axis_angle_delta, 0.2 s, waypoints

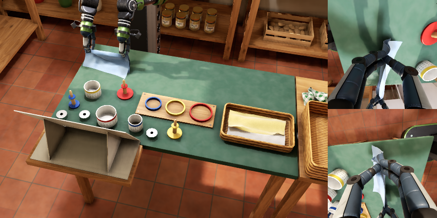R 438 -97 93, 11 0 -99, -99 -1 -11, 0, tips 0 -11 146, 12 2 146, -12 3 147. L 437 88 94, 11 0 -99, 99 1 11, 0, tips 0 9 145, 12 0 145, -12 -1 146. Base. Camera 1644 569 1187, -63 -14 -76, -24 97 1

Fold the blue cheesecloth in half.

right position: -2.5 -0.1 -0.9; rotation: 0.85 -0.51 0.14 0.3; thumb: 0.0 3.6 -2.4; index: 0.0 -2.3 -1.4; middle: 0.0 -2.8 -1.7
left position: -2.5 0.0 -0.9; rotation: 0.34 0.87 0.35 0.1; thumb: 0.0 -3.3 -2.2; index: 0.0 2.3 -1.4; middle: 0.0 2.4 -1.5
